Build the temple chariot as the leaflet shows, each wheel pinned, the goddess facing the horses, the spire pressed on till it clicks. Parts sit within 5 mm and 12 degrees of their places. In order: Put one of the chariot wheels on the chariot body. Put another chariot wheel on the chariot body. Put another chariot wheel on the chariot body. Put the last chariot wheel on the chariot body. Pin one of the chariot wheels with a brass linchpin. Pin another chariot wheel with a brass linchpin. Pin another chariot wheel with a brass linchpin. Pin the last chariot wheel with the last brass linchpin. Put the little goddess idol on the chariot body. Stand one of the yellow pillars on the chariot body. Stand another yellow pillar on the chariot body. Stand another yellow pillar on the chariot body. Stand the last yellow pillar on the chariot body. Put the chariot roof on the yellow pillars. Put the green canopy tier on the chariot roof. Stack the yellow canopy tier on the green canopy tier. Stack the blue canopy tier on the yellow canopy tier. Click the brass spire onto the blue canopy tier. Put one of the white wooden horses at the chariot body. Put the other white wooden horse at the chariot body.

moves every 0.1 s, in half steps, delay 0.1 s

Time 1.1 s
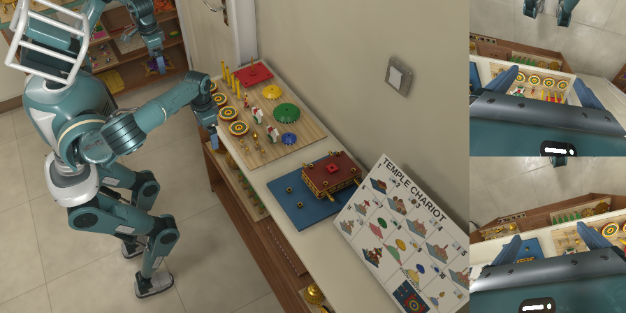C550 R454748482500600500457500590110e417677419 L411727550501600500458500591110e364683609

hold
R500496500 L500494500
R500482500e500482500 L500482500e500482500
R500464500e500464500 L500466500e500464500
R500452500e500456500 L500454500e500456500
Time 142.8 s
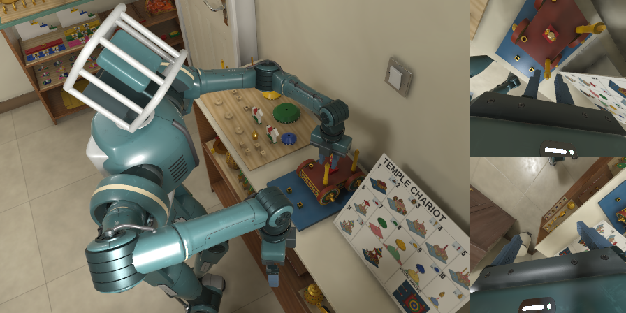C550 R500728361501600500511500599110e436656327 L546762457499600502583502444029e503720517

L493476548
L488480581
L480488604
L475496615e450494600
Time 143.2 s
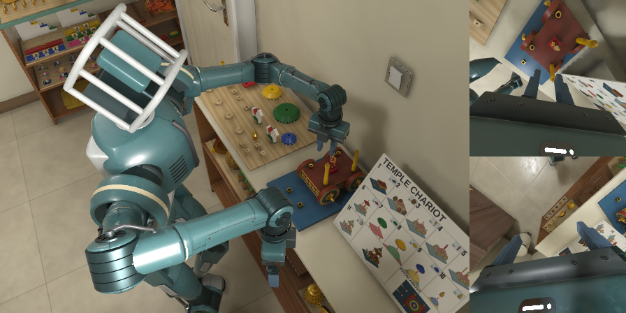C550 R500728361501600500511500599110e436656327 L545756467499600502583502444029e501718525

L469502617500502500505
L465506618
L463510617500498500500
L462510615500494500500
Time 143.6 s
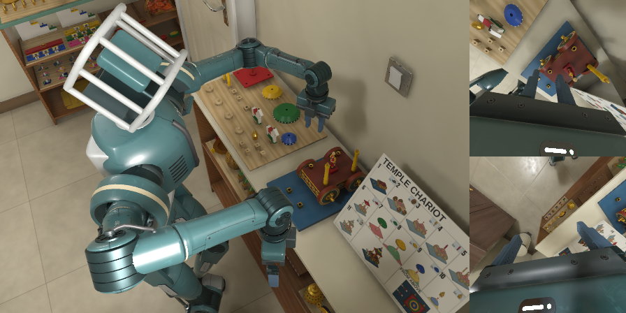C550 R500728361501600500511500599110e436656327 L538756493500600502582501443034e488718546

L459510612502486499500
L456514613502474501500
L453514611501464502500
L451516610501462502500
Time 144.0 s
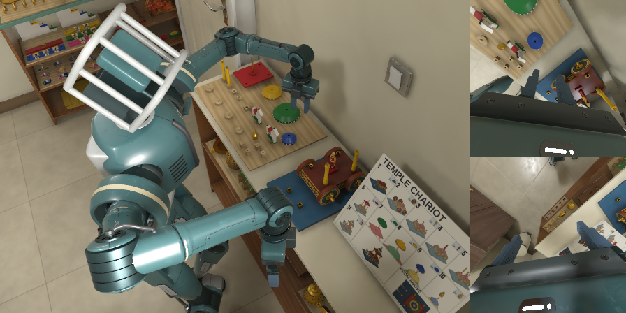C550 R500728361501600500511500599110e436656327 L529759517499600502588501453034e470716562

L448516609500462500500
L446516607500462500500
L443516606500462500500
L440518603500462500500
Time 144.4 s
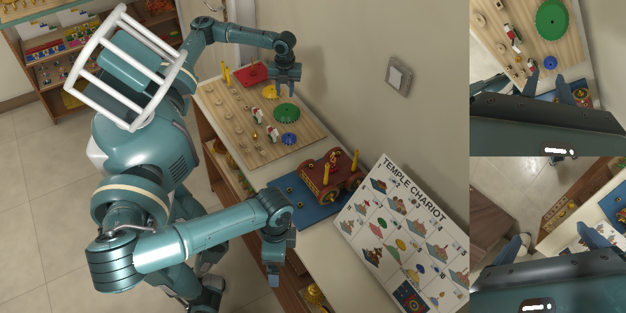C550 R500728361501600500511500599110e436656327 L517762541499600501598502480034e449709572

L438520603500460500500
L436520602501462502500e424466503
L433520600501462502500
L433520599500462500500
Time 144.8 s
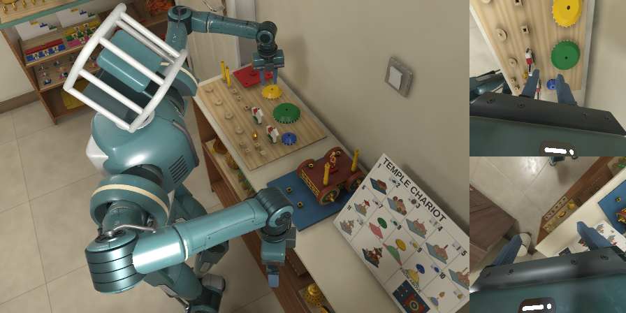C550 R500728361501600500511500599110e436656327 L504767563498600501600502509034e431700574

L428522598500462500500
L427522594500462500500
L425522594500462500500
L422522591501462502500
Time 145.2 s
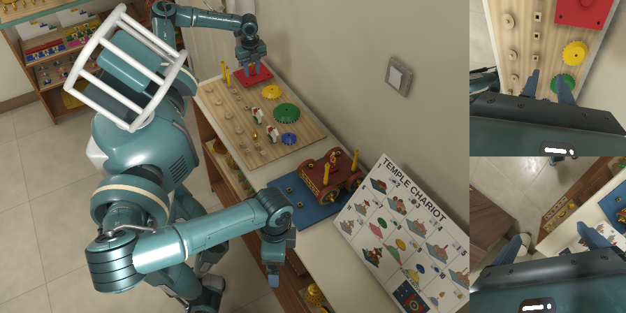C550 R500728361501600500511500599110e436656327 L488771584498600500593502537034e418694572

L423522587501464502500e469494492
L425522580502468499500e474502495
L438518566502478499500
L454514549500488500500
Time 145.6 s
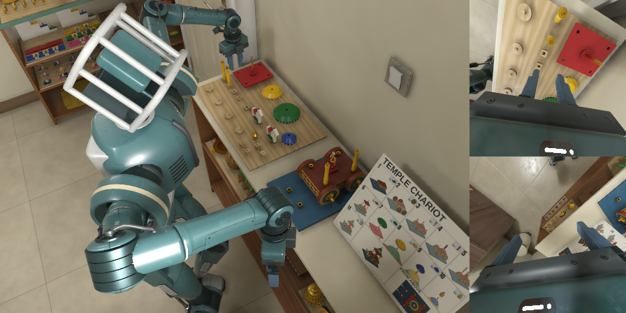C550 R500728361501600500511500599110e436656327 L471776603498600499579502561034e411692570

L470510532
L483506520
L491502511
hold
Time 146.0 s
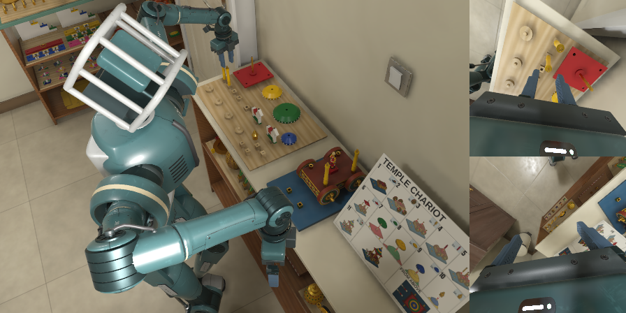C550 R500728361501600500511500599110e436656327 L464779611498600499576502565034e409692570

hold
hold
L498514501502500501500
L496530501
L498540501
